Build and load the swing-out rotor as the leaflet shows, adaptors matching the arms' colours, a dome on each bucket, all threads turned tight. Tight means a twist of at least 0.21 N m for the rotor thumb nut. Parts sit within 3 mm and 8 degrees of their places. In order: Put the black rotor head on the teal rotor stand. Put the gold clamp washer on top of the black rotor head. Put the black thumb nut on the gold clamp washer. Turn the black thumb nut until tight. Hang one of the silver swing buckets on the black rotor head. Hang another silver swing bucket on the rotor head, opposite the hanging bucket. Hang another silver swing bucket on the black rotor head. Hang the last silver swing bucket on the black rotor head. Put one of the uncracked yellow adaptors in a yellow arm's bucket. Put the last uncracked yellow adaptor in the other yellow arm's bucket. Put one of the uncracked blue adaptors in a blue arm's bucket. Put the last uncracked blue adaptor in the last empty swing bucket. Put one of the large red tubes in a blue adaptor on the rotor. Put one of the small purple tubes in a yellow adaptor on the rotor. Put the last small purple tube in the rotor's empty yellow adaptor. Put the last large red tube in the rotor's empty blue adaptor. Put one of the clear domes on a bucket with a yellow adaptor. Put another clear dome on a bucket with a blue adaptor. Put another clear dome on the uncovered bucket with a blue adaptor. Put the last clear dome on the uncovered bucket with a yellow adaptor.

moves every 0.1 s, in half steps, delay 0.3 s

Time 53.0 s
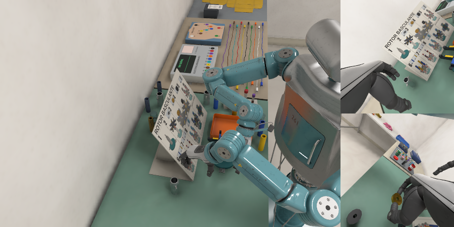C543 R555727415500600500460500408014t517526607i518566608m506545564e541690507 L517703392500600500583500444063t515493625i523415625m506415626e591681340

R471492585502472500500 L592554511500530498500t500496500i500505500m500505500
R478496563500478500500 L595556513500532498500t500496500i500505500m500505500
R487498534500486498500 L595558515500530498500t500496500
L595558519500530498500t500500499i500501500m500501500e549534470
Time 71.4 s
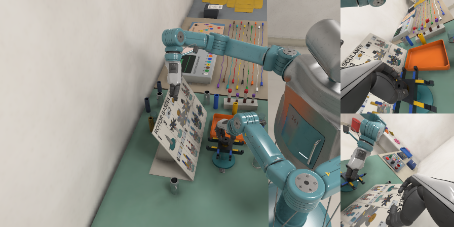C543 R500680464500600501488501401024t516519606i517574608m506544574e546663530 L547722440500600499537499407022t523472624i523434626m505437625e583676352

L508498504502538500500i498519494
Lt486471489m501508496
Lt485471489
hold
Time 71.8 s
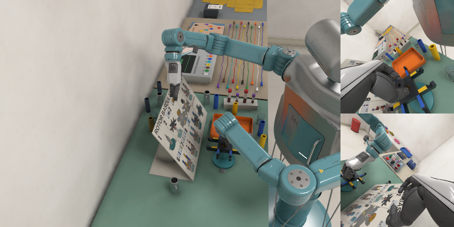C543 R499680464500600500488501401024t516519606i517574608m506544574e546663530 L546722440500600501489501401020t526471624i523433626m505439624e582680358

Lt483471488
hold
Lt491479493i499513496m501505497
Lt498495499i500503499m500502499
Lt501501500i500499500m500499500
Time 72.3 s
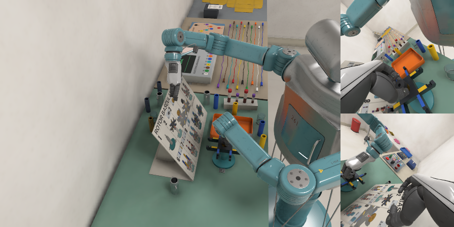C543 R499680464500600500488501401024t516519606i517574608m506544574e546663530 L546722440500600501489501401021t524472624i523433626m505439625e582680359

L508498504498502500500t500501500i500499500m500498500
L506498502498490500500t500501500i500498500m500498500
L504500500498456500500t500501500i500497500m500498500
L500502498500428500500t490499500i501504500m502499501e512476458
L500500498502442500500i501507500
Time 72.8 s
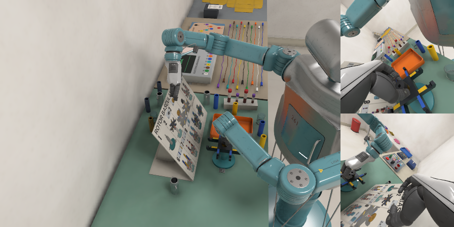C543 R500680464500600500488500401024t516519606i517574608m506544574e546663530 L547722441500600500489500401026t525475624i523432626m504437625e582680358

L500498500502474500500m502500500
Li500503499m500502499
Lt500488497i499506498m500506497
Lt502476493i498510496m499511496
